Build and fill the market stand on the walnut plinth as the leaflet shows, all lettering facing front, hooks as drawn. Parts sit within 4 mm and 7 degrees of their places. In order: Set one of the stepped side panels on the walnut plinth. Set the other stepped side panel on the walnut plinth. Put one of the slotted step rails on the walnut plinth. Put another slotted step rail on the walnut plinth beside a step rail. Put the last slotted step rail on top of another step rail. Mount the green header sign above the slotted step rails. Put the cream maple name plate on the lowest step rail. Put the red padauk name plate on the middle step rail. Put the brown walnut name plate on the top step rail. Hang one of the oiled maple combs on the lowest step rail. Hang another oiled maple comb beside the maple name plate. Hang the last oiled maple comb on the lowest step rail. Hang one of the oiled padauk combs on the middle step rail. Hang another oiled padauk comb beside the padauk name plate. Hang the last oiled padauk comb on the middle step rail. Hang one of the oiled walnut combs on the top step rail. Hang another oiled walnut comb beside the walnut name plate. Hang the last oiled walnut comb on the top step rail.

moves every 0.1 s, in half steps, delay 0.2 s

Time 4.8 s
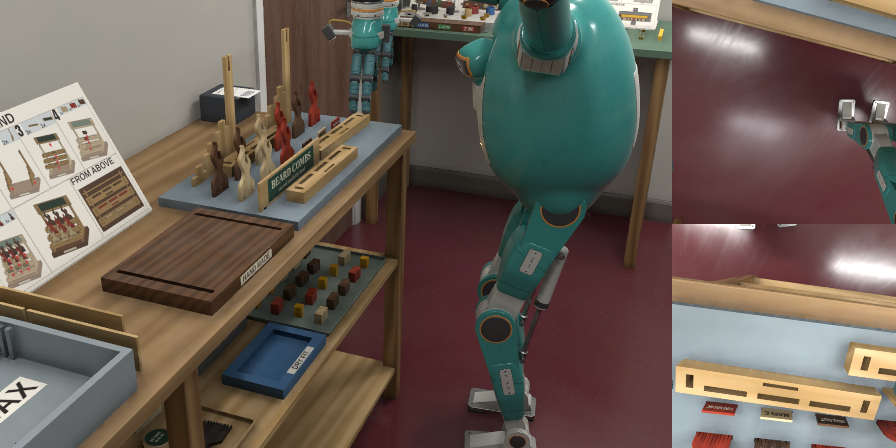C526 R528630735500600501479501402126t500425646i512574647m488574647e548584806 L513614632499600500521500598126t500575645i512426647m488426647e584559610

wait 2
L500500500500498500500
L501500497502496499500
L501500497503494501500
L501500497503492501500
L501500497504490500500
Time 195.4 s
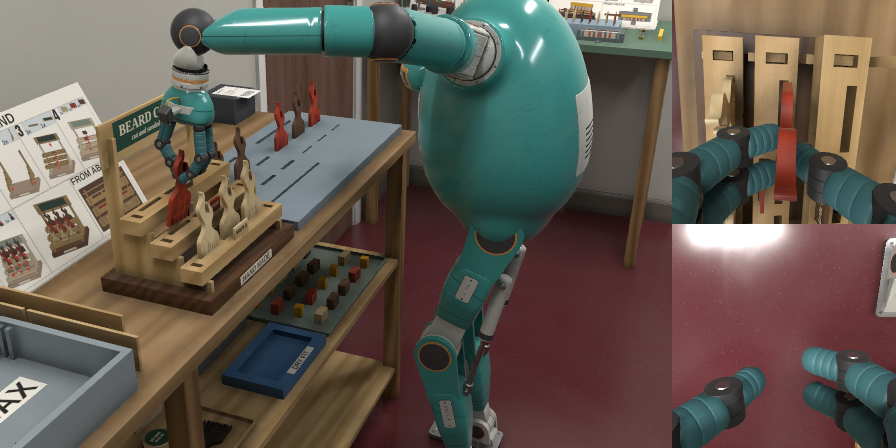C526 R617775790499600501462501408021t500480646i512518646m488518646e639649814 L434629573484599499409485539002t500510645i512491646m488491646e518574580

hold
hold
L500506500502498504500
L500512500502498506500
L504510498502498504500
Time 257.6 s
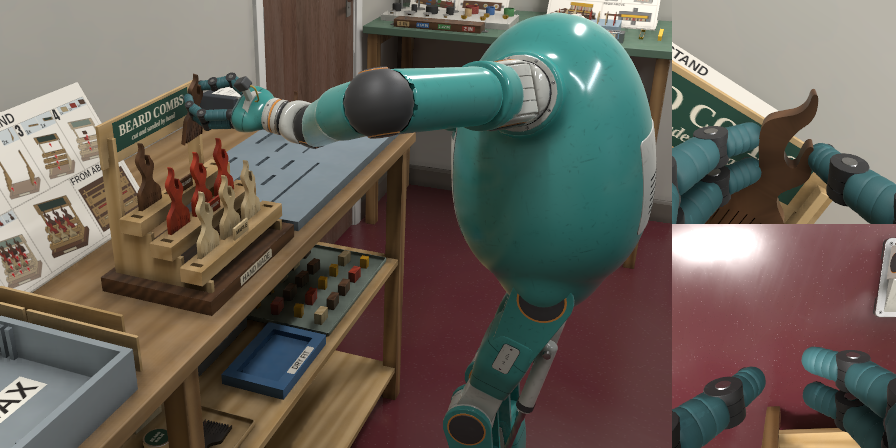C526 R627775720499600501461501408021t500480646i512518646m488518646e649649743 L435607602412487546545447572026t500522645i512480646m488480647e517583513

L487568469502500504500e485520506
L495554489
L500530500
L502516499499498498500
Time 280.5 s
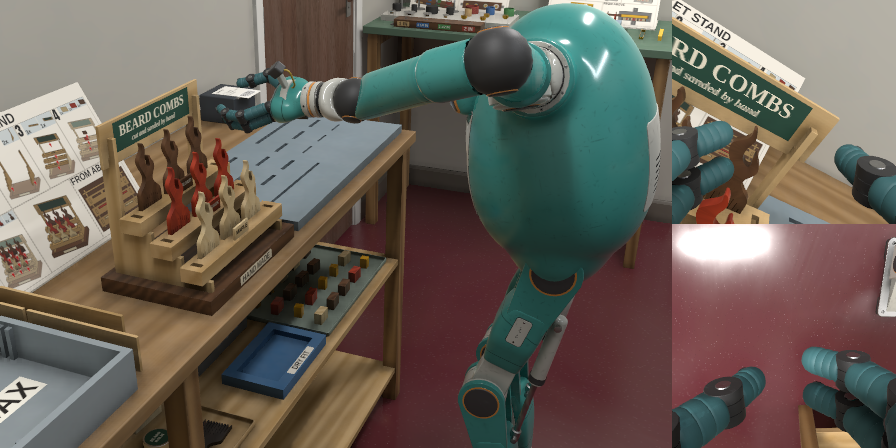C526 R637775745499600501462501407021t500480646i512518646m488518646e659649768 L457603603411511544534451580059t500538645i512463646m488463646e560571527

L524502490
L509506496
hold
hold
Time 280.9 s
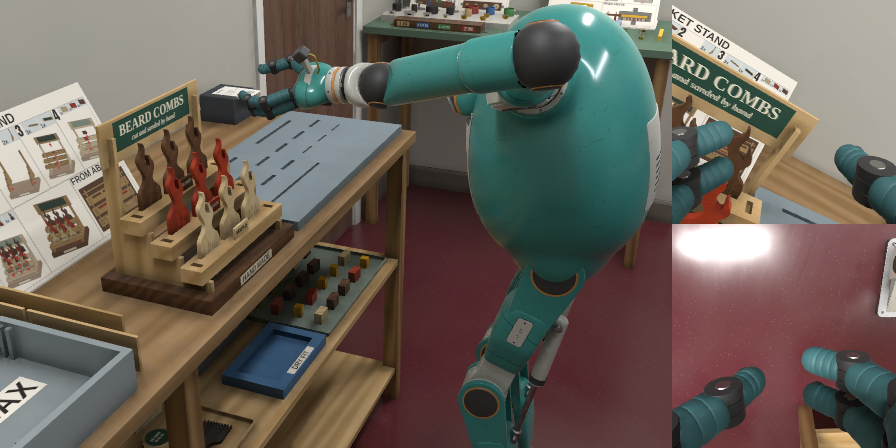C526 R637775745499600501462501407021t500480646i512518646m488518646e659649769 L465600600411511544534451580059t500538645i512463646m488463646e569570526

hold
hold
hold
hold
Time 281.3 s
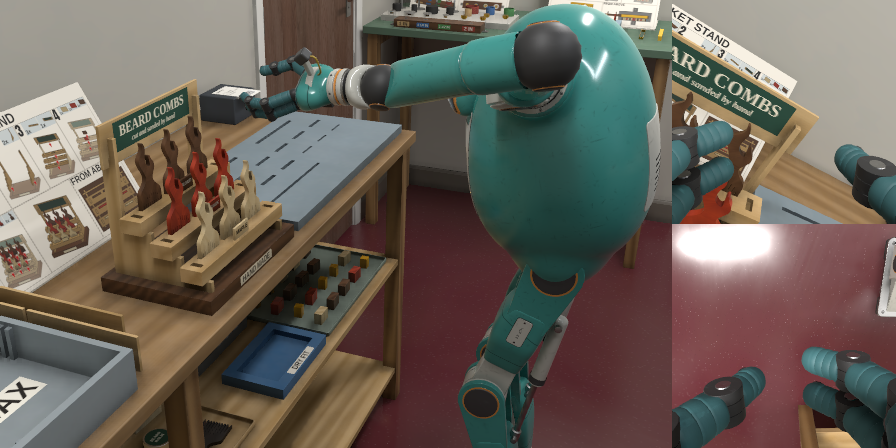C526 R637775745499600501462501407021t500480646i512518646m488518646e659649769 L465600600411510544534451580059t500538645i512463646m488463646e569570526

hold
hold
hold
hold
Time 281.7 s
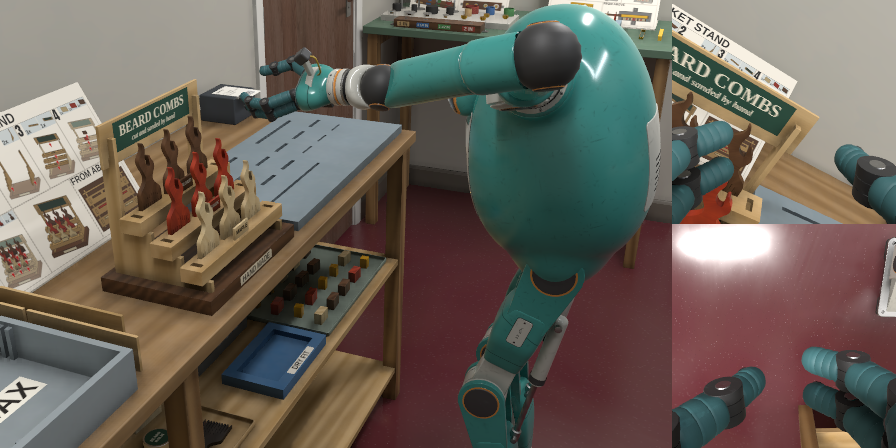C526 R637775745499600501462501407021t500480646i512518646m488518646e659649769 L465600600411510544534451580059t500538645i512463646m488463646e569570526

done
